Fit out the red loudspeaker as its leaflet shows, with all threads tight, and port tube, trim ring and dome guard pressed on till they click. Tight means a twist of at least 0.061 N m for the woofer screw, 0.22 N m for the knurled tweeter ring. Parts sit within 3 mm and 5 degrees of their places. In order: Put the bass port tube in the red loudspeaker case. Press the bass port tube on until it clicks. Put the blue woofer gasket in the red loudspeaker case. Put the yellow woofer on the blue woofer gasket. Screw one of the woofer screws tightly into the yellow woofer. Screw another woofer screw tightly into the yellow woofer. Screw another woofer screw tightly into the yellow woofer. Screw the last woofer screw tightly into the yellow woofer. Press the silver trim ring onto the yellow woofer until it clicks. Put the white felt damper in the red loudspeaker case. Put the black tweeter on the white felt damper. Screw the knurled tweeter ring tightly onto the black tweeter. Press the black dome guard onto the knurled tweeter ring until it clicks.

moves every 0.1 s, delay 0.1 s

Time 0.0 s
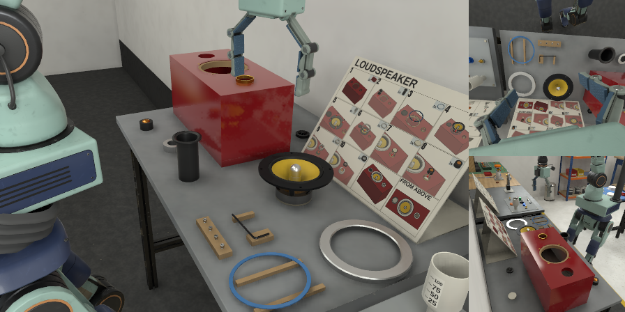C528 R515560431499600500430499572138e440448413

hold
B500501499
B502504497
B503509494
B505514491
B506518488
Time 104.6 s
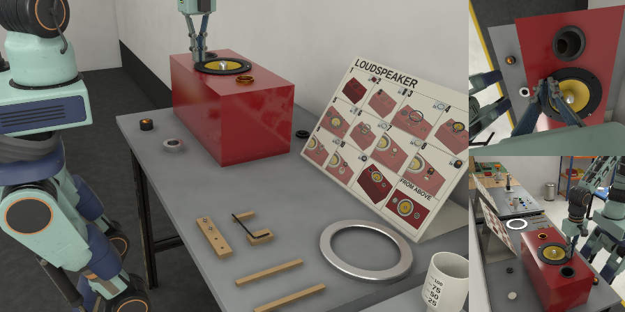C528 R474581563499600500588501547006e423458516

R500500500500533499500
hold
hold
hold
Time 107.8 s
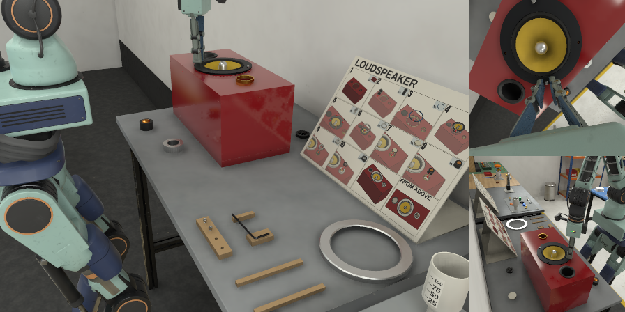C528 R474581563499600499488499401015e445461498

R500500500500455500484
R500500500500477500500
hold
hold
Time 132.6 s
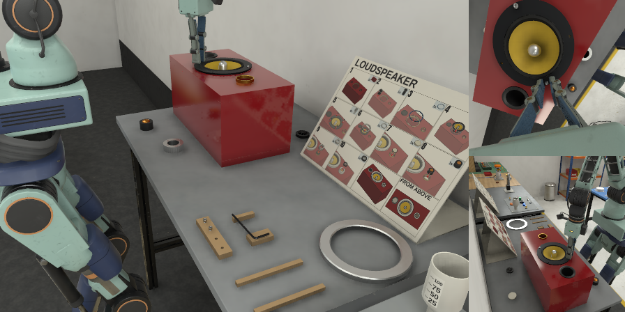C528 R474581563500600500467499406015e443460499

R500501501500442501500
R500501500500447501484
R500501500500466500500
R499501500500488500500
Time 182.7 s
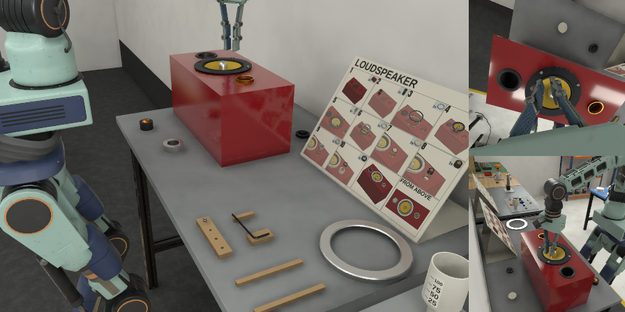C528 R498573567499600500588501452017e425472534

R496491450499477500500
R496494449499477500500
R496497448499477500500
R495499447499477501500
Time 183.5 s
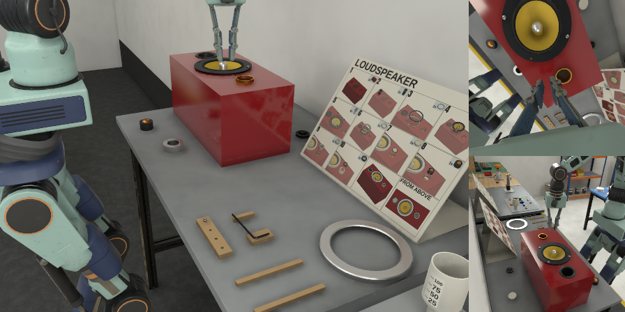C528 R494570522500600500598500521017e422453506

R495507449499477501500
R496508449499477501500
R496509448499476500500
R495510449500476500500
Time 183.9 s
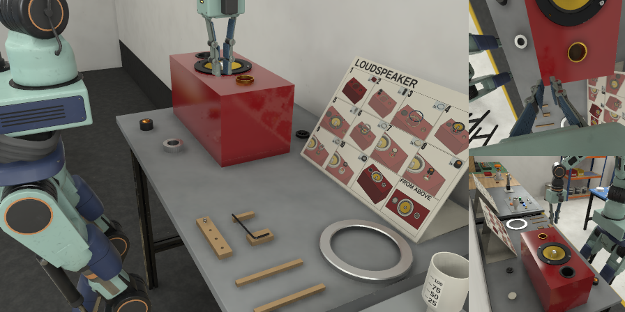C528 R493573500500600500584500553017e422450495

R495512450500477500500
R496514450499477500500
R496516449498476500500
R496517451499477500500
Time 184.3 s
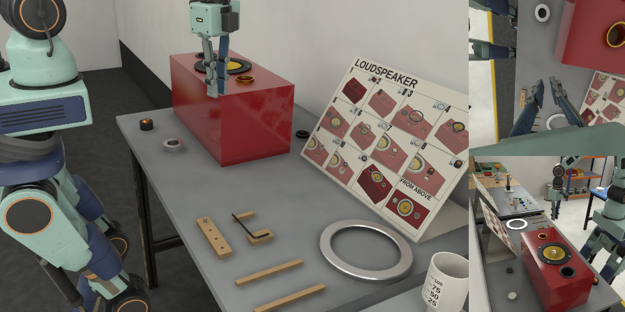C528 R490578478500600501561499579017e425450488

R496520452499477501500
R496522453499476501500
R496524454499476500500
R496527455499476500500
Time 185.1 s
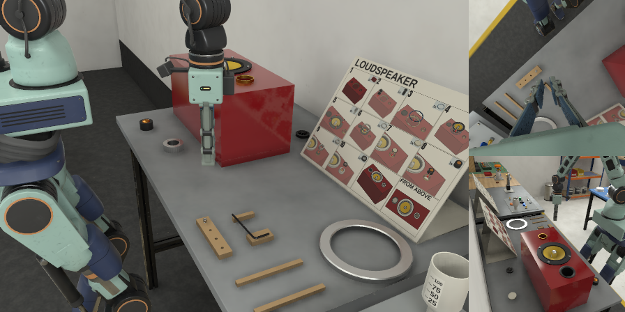C528 R487601440499600500495500600017e446458472

R498544477500477500500
R498543486500479500500
R499535493499484499500
R500524498499491499500
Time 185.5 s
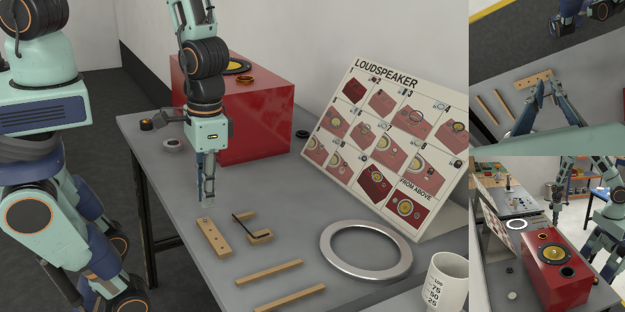C528 R486620431498600500464499593017e458469457

R500514499
R500506500500499500500
hold
hold
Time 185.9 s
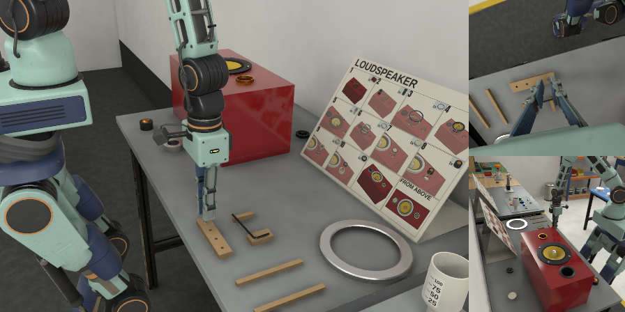C528 R486625431499600500458500591017e462474453

R500500500
R499502501
R497506502501500499500
R497509502501499499500
R498509500
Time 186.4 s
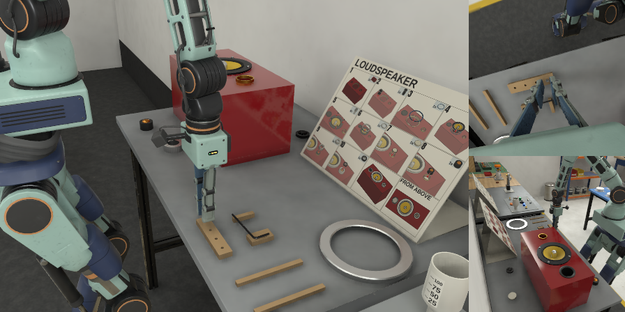C528 R486627431500600501458499591017e462474452

R500507500
R500503500
hold
R500500500500500500483
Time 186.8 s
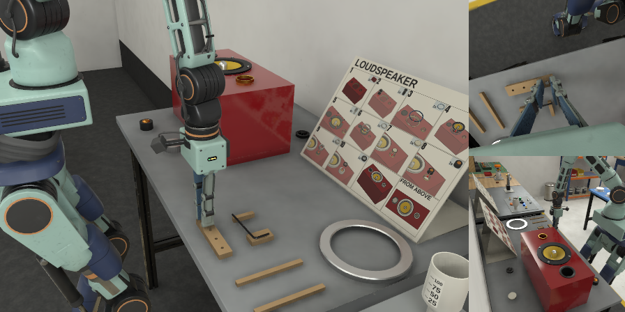C528 R486629432500600501458499591017e463476449

R500500500
hold
hold
hold
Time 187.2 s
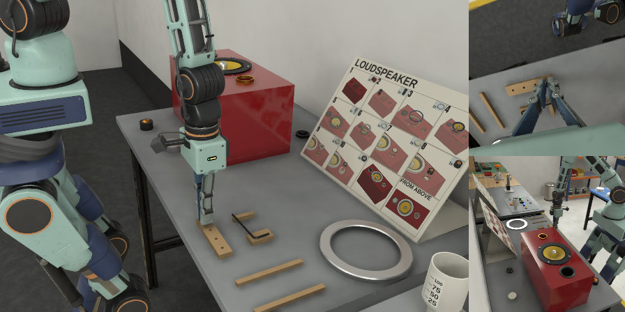C528 R486629432500600501458499591007e463476450

hold
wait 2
R500490500500498500500e497493508
R500480502500495500500
R501469508500485500500
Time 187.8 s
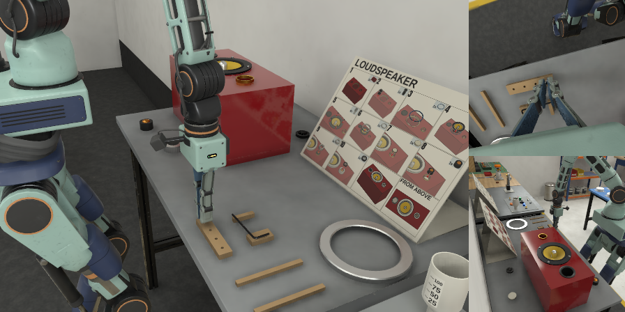C528 R486626432500600501456499590006e462475451

R500463514500475500500
R500462522500469501500
R500464528500467501500
R501467533500467501500
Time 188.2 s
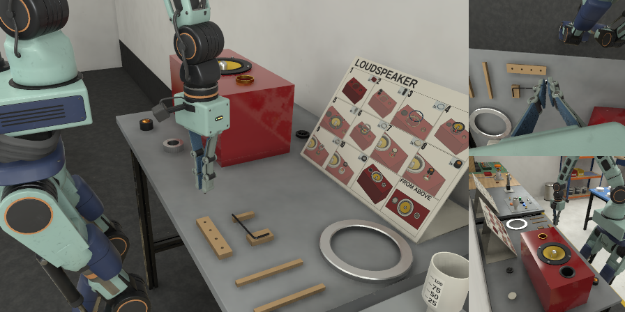C528 R485611439500600500425500567006e453464458

R501470535500468500500
R500472538500468500500
R500474539500468500500
R501474539500467500500
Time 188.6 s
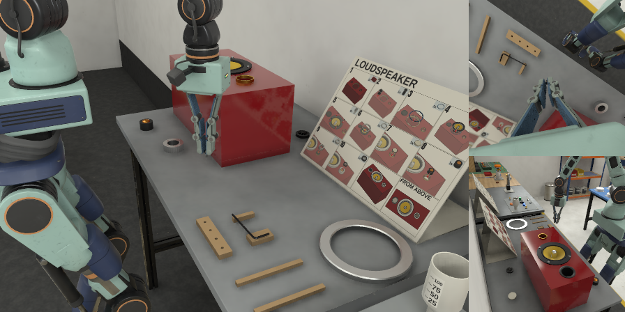C528 R485598454500600499403500524006e441455466

R501476540501467501500
R500478541501468501500
R500478542500468500500
R500479543501468500500
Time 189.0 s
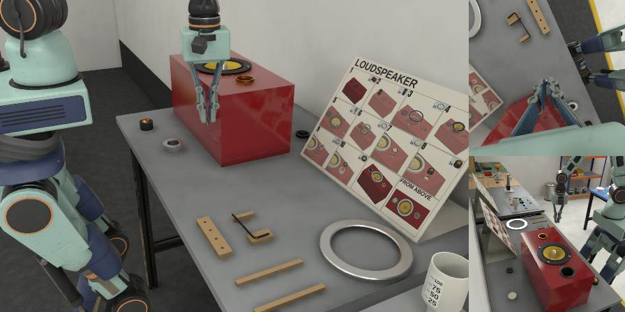C528 R486587471500600499403500475006e430450471

R501480543501467500500
R501481543501467500500
R500482543500468500500
R500484543501468500500
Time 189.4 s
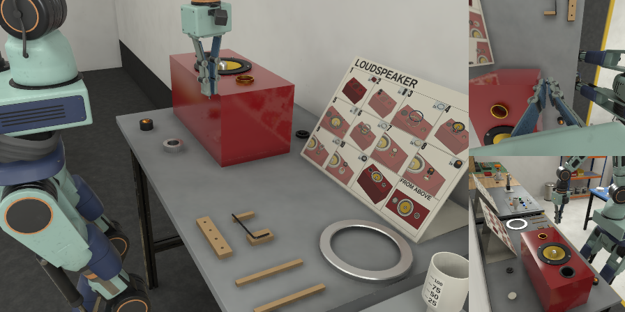C528 R486579490501600500427500432006e424448475

R501485544501468501500
R501486545501467501500
R500487545500468500500
R500488546501468500500
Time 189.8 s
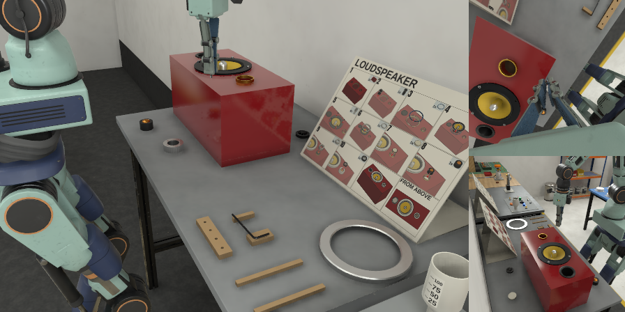C528 R486572509500600500468500405006e423448478

R500490547501467500500
R501494546501468500500
R500499545501469500500
R500508539501470500500
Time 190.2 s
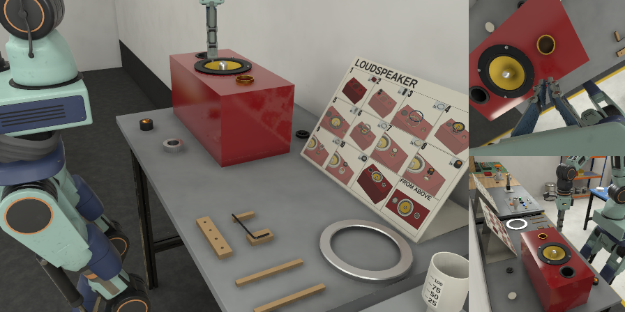C528 R486568529500600501516501401006e428450482

R500516530501475500500
R500518516501484500500
R500516506
R500510500500499500500
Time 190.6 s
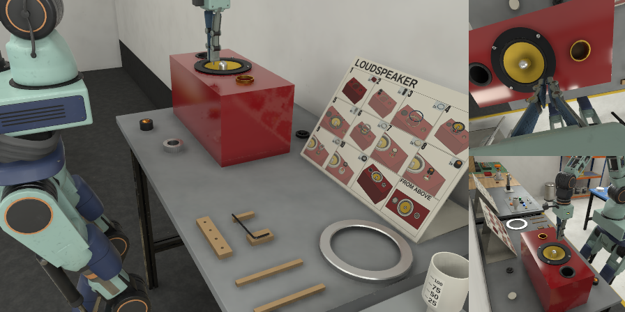C528 R486575540499600501546501411006e437454486

hold
hold
hold
R498503497
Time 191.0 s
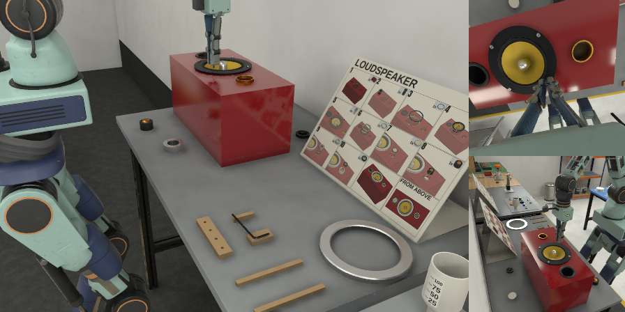C528 R486576540499600501546501411006e439455487

R498506495499500500500
R499507496
R499507499
hold
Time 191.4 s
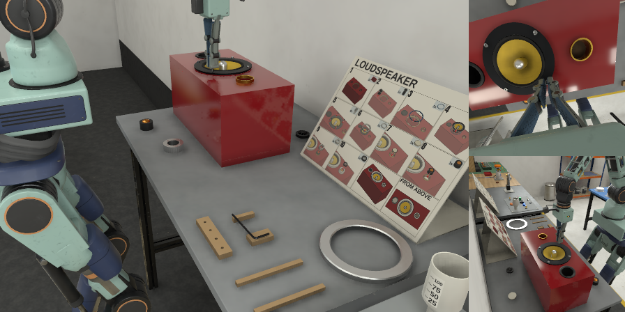C528 R485579538499600500546500411006e439455487

hold
hold
R500503500
R500506500
R500505500
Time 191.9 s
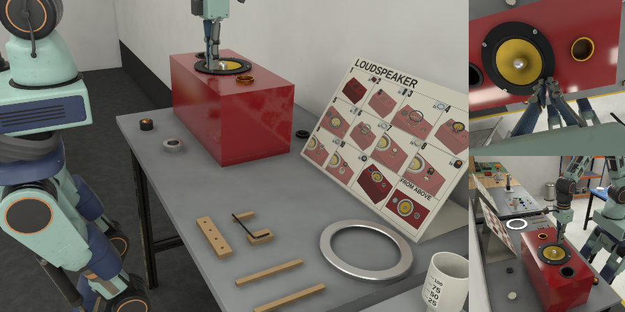C528 R485580538499600500546500411006e440455487

R500502500500504500500
R500502500500523500500
R500502500500544500500
R500502500500554499500
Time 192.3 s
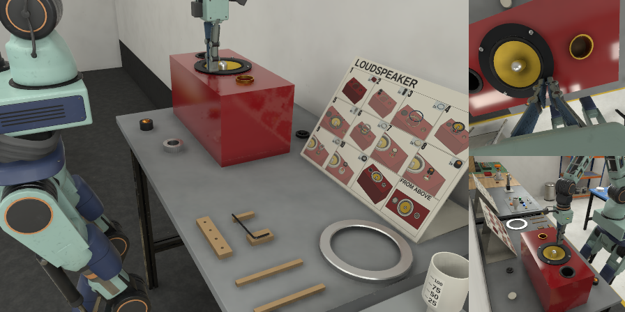C528 R485581538499600500533500406006e440455488

R500502500500556499500
R500502500500557500500
R500502500500557501500
R500502500500557500500
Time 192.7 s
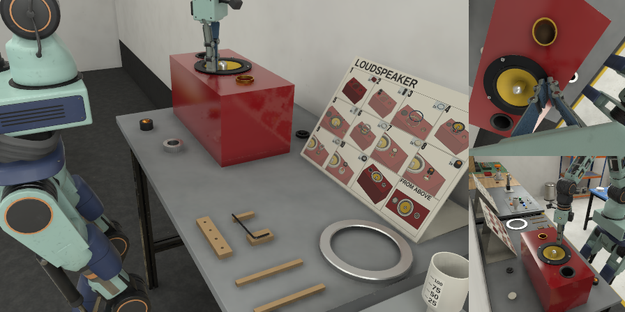C528 R485581538500600500454500411006e436454492

R500502500500557500500
R500501499500557500500
R500501499500556500500
R500501499500556500500
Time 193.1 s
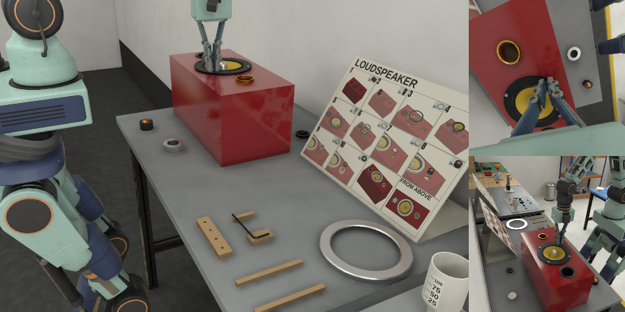C528 R485581538500600500403500475006e434454495

R500501499500557500500
R500501499500556500500e493501513
R500501499500556500500
R500501499500556500500
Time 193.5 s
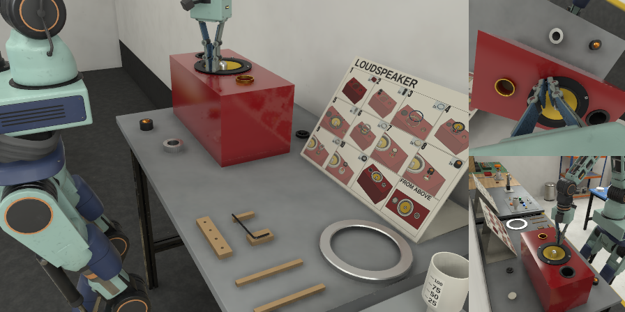C528 R485581538500600500416500555006e431454499

R500501499500556500500
R500501499500556500500
R499501499500556500500
R499501500500556500500
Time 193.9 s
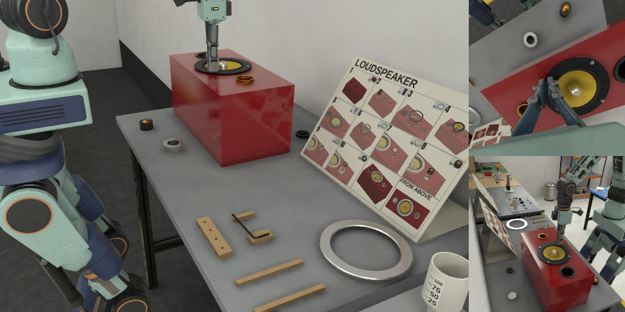C528 R485581538500600500485500599006e428454503

R499501500500556500500
R499501500500556501500
R499501500500556501500
R499501500500556500500
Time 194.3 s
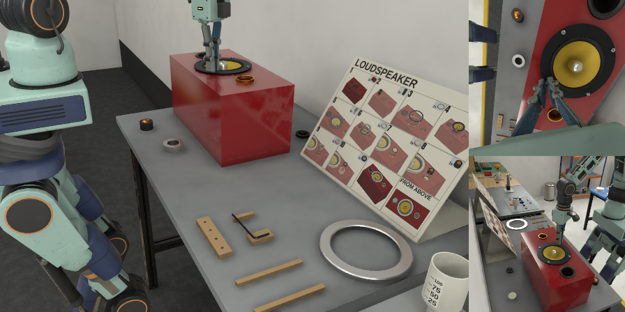C528 R485581538499600500563501578006e426455507

R499501500500556499500
R500501500500555500500
R500501500500551500500
R500501500499533500500
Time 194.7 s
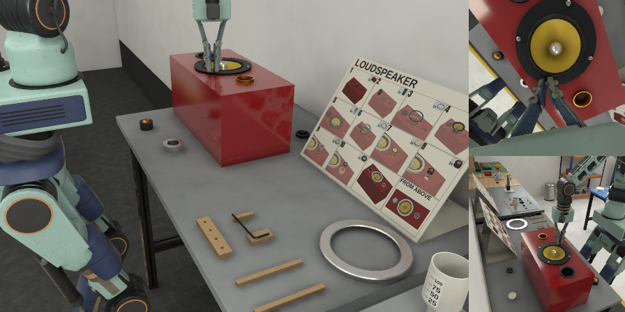C528 R485581538499600500600501506006e423456512

R500501500499511500500
hold
R500501500500500500500
hold
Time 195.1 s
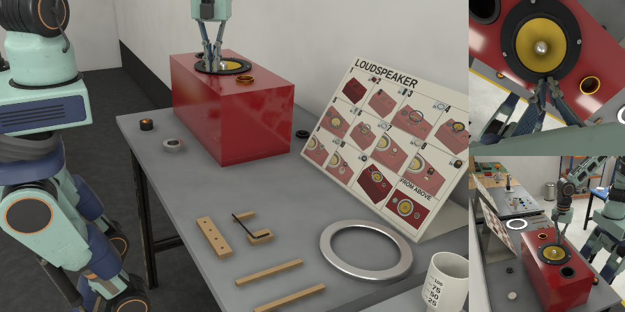C528 R485581538499600500597501476006e421457514

R500501500500500500515
R500501500500499500509
hold
hold
R500499500500496500500
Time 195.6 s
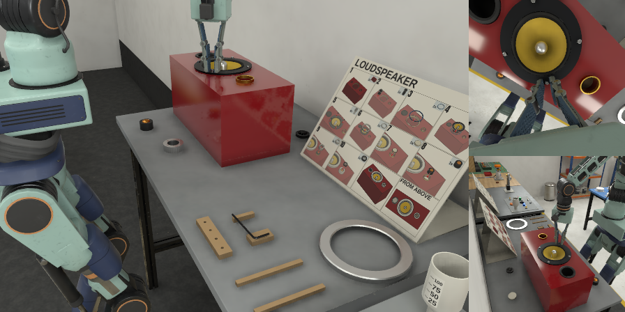C528 R485581538499600500597501476015e421457514

R500500500500476500500
R500500500500454500500
R500500500500444500500
R500500500500442500500
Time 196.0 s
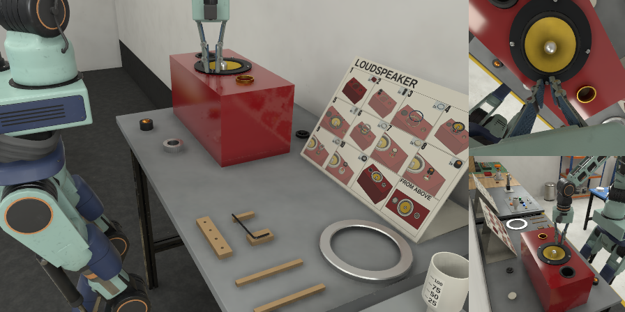C528 R485581538499600499599501511015e423456512

R500500500500442500500
R501500500500442501500
R500500500500442501500
R500500500500441501500
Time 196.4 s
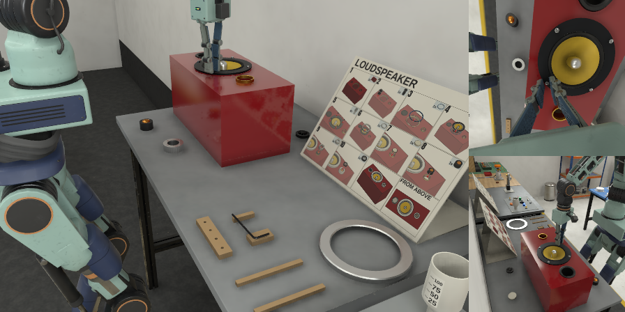C528 R485581538499600499556501583015e426455507

R500500500500442500500
R500500500500442500500e504500493
R500500500500442500500
R500500501500441501500
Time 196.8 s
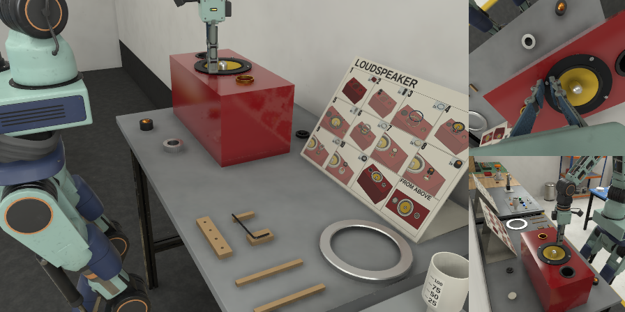C528 R485581538500600499473500596015e429454503

R500499500500442501500
R500500500500443500500
R499500500500443500500
R500500500500441500500
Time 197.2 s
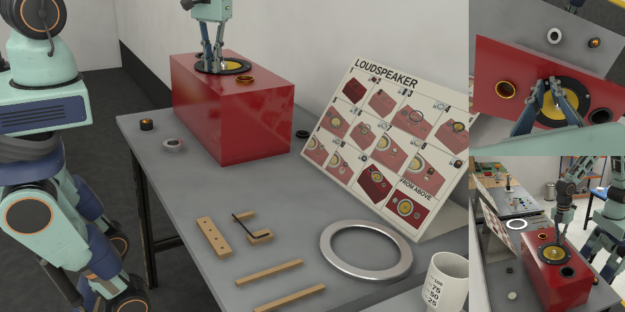C528 R485581538499600500409500541015e432454499

R501500500500441500500
R500500500500442500500
R499500500500442500500
R500500500500442501500
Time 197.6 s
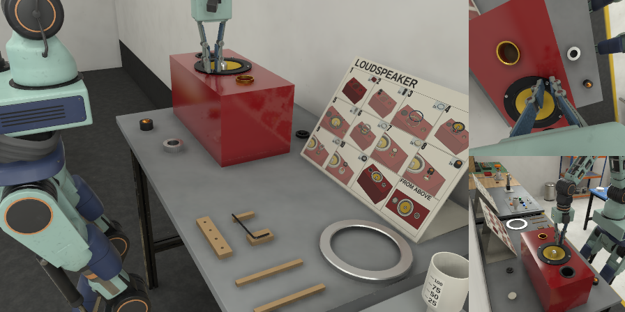C528 R485581538500600500410500456015e434454495

R500500500500442501500
R500500500500442500500
R500501500500442500500
R500501500500446500484
